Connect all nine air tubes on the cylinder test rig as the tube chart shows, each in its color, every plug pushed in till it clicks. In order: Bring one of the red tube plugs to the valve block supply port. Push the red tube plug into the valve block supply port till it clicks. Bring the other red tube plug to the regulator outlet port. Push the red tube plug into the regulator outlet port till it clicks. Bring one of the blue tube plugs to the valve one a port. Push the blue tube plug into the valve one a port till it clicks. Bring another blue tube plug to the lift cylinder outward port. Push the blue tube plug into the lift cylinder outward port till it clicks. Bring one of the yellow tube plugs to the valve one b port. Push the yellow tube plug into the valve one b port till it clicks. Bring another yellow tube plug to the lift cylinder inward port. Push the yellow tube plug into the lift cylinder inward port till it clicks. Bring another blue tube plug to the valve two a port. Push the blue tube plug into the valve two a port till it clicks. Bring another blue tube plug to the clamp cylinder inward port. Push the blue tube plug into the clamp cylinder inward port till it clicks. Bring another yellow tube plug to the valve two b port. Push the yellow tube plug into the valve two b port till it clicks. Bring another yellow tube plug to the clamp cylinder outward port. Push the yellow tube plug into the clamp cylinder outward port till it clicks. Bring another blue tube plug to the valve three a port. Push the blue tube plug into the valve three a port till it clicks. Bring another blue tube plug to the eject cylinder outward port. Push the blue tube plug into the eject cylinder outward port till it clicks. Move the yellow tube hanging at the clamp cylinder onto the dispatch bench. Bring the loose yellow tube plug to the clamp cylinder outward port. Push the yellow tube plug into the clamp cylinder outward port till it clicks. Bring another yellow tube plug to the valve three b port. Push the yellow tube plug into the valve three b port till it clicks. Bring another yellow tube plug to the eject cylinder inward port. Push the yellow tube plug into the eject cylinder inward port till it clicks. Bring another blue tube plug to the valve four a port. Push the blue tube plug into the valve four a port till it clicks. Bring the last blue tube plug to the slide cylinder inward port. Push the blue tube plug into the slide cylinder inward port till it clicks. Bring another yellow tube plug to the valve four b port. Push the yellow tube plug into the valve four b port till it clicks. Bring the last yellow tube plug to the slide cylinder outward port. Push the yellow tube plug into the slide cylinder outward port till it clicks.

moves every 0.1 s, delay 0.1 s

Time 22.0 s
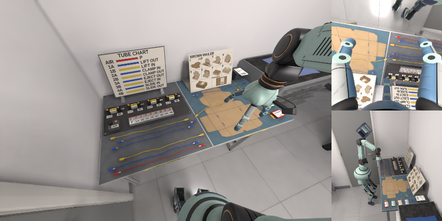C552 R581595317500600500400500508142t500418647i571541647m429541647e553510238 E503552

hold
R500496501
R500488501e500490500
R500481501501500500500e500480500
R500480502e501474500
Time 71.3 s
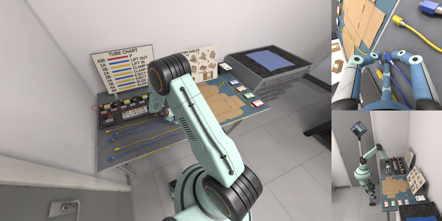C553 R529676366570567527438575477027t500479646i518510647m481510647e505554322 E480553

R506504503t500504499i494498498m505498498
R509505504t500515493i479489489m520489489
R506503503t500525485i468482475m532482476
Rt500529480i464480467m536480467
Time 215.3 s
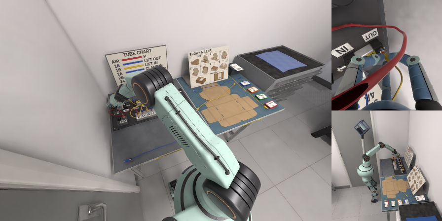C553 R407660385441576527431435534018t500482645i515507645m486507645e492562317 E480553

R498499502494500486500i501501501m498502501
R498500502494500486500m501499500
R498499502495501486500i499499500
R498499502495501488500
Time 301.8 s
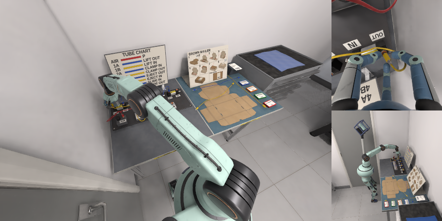C553 R405660386469594515415466540027t500478647i519511647m481511647e484578319 E480553

Rt500505500i495497500m505497500
Rt500505500i495497500m505497500
Rt500505500i495497500m505497500
Rt500505500i495497500m505497500
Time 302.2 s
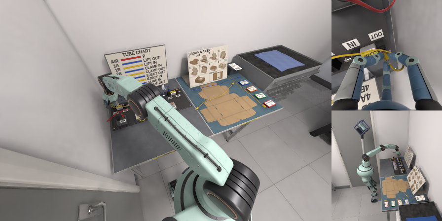C553 R404659386469594515415466540013t500485647i512507647m488507647e484579318 E480553

Rt500501500i498499499m502499499
Rt500514493i482490489m518490489
R501501500t500526484i468482474m532481474
R502502501t500534475i461477460m540477460
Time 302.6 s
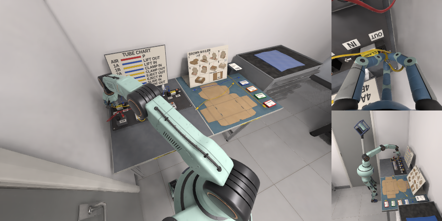C553 R405660386469594515415466540007t500488647i510506647m490506647e484579318 E480553

R501504501t500532476i461478461m539478461
R500507500
R499510500i462478462
R499513500t500530478
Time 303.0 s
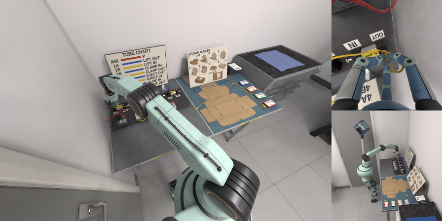C553 R405660387469594515415465540005t500491645i509506646m491506646e484579319 E480553

R500515500
R500514501
R499513501499500499500
R499512501
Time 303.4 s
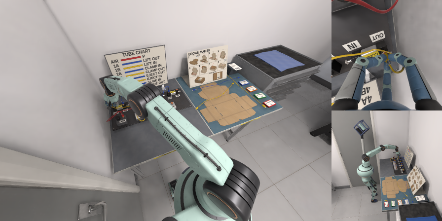C553 R404662387468594515415465540005t500491645i509507646m491507646e483579319 E480553

R499508500
R499504500
R499501501
R499499501
